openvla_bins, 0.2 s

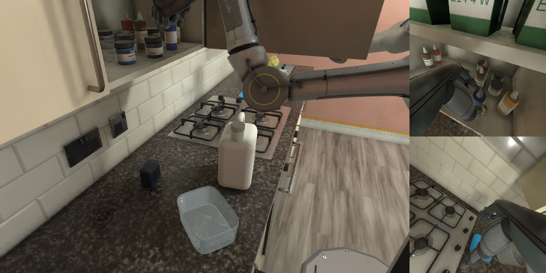R 324 -453 1342, 1 87 50, -91 -20 36, 114, tips 18 -13 147, 25 124 148, 5 125 149, -15 125 145, -33 123 122. L -108 -348 781, -15 34 93, 97 -13 21, 27, tips 18 -25 148, 18 -86 149, 7 -52 88, -12 -48 79, -25 -46 71. Camera 624, -1 -86 -50

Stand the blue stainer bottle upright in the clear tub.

128 128 128 128 128 128 255 128 128 128 128 128 128 128 128 128 128 128 128 128 128 128 128 129 128 128 128 128 37 128 127 128 128 133 128 128 128 128 128 128 128 128 128 128
